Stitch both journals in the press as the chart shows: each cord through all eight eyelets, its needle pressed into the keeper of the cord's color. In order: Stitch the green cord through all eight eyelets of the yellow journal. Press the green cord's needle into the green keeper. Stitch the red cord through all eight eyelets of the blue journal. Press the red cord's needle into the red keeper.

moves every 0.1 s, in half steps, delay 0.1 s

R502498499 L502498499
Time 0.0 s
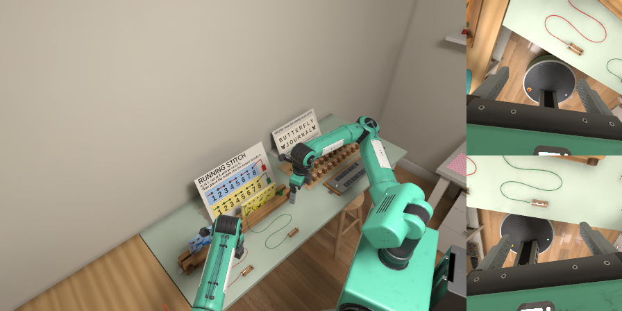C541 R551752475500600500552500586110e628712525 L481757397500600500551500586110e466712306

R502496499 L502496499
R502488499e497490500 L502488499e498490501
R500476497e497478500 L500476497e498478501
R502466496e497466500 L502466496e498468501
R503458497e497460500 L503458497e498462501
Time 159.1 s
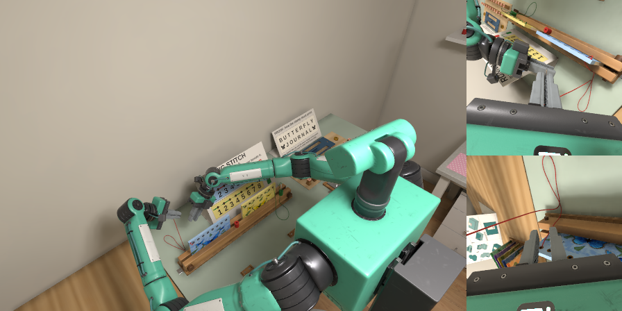C541 R437775462452579462561561550018e557723486 L430750446558570542460569440003e441740345

R502500499 L516598500505514524500
R500504497 L524592506506510519500
R498508494 L536580514502504511500
R496510493 L541566520500502506500
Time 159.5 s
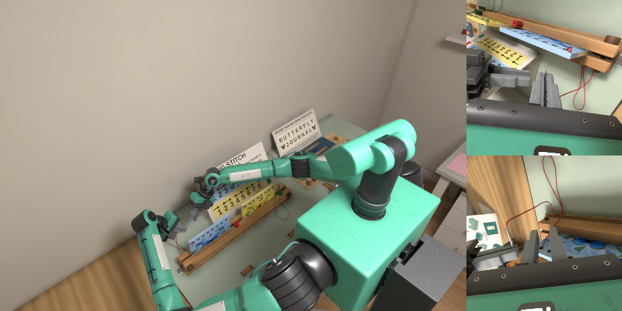C541 R437776462452579461561561550018e556723485 L433773446549578539441563449003e445746341

R498510494 L536550517
R499506496 L525530513
L515514505
R502498499
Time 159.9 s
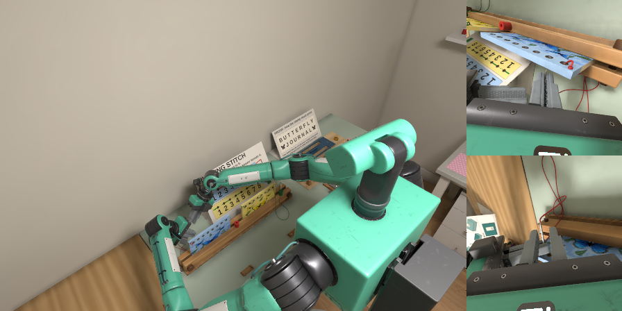C541 R435779461453579461561561550018e555724483 L440784449548579538439561450003e449751343

hold
L503496500
hold
hold
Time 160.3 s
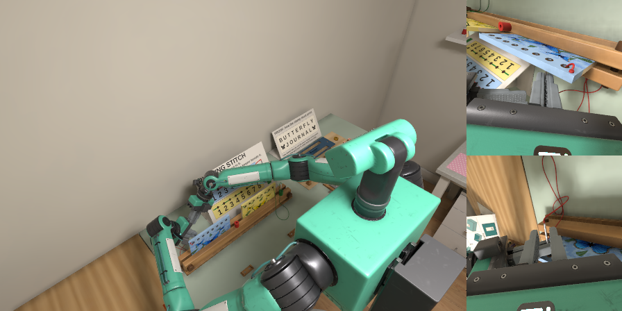C541 R435779461452579462561561550018e554724483 L441785449548579538439561450003e450751342

L502498499
L499498498
hold
hold
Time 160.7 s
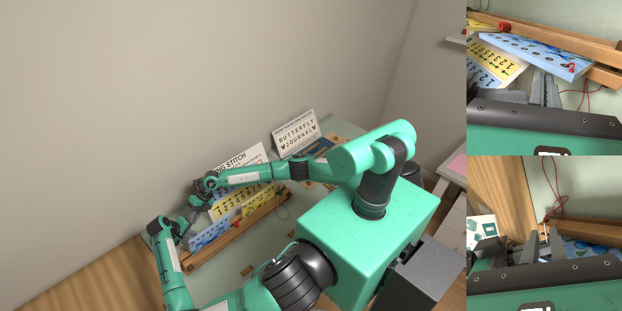C541 R435779461452579462561561550018e554724483 L440785449548579538439561450003e450751343

hold
hold
hold
hold
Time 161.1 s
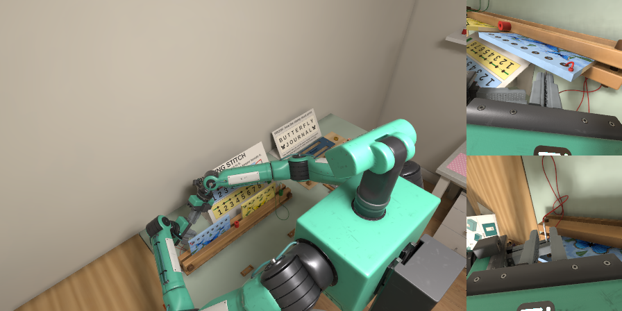C541 R435779461452579462561561550018e554724483 L440785449548579538439561450003e450751343

hold
R499506493497500500500
R495516488497502500500
R491522487499502498500
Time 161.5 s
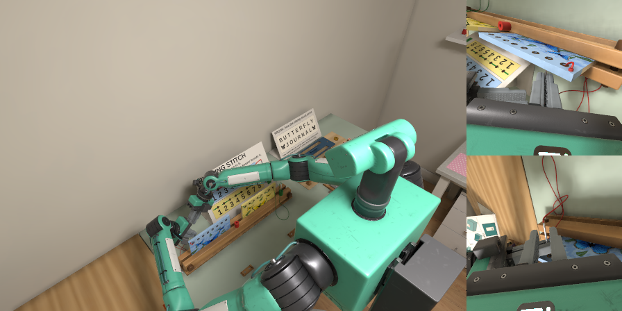C541 R435779460453579461561562549018e554724482 L440785449548579538439561450003e450751343

R491522487497502497500
R492516488
R498508494
hold
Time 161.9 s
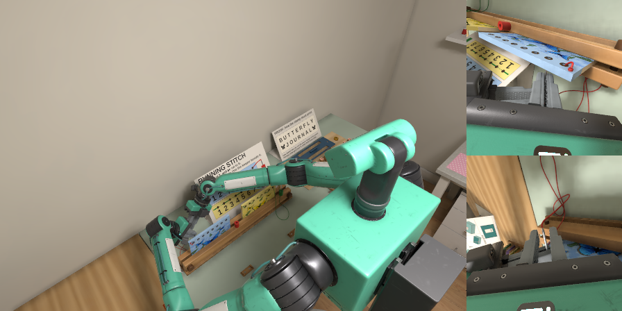C541 R432784458453579460563561547018e550726477 L440785449548579538439561450003e450751343

hold
R503498500500502500482
hold
hold
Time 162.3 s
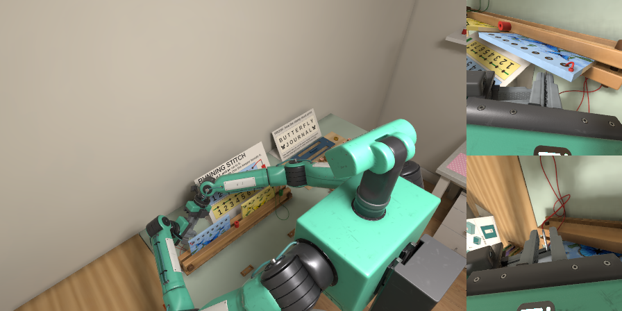C541 R432785457453579460563561547016e550726477 L440785449548579538439561450003e450751343

R504496499
L503498500500498500515
hold
L503498500501500502500
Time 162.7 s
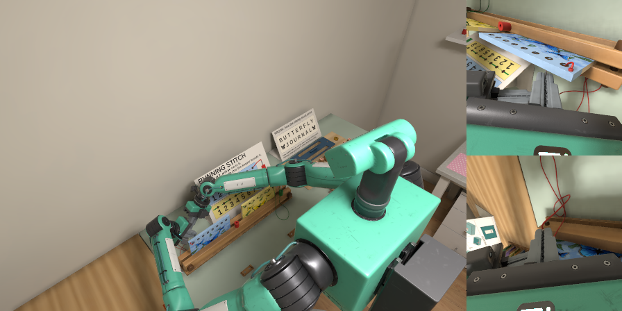C541 R432785457453579460563561547002e550726477 L440785449548579538439561450006e450751343

hold
hold
hold
R504498499501498502500 L496486493
